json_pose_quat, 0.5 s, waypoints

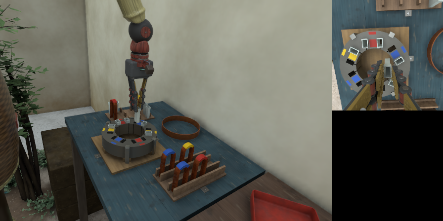R 594 -32 176, 1 0 -100, 100 0 1, 15. Base. Camera 245 -685 509, 55 72 -42, 82 -56 10
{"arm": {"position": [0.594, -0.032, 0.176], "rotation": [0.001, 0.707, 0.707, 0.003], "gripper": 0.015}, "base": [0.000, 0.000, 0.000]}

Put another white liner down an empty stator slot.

{"arm": {"position": [0.534, -0.128, 0.163], "rotation": [0.002, 0.707, 0.707, -0.001], "gripper": 0.010}}
